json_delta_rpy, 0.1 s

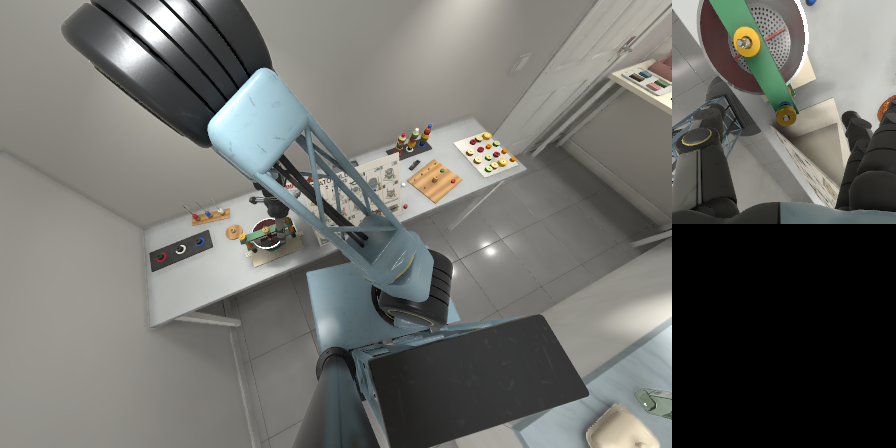R 463 290 181, 0 0 -100, 95 -30 0, 152, tips 0 -90 177, 30 125 157, 0 89 178, -30 124 157. Base. Camera 1 190 983, 44 -10 -89, -22 -97 0

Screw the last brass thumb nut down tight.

{"arm": {"rotation": {"roll": 0.0, "pitch": 0.0, "yaw": 2.7}, "grip": 0.92, "thumb": {"thumb_x": 0.0, "thumb_y": 3.4, "thumb_z": 0.1}, "middle": {"middle_x": 0.0, "middle_y": -3.2, "middle_z": 0.0}}}
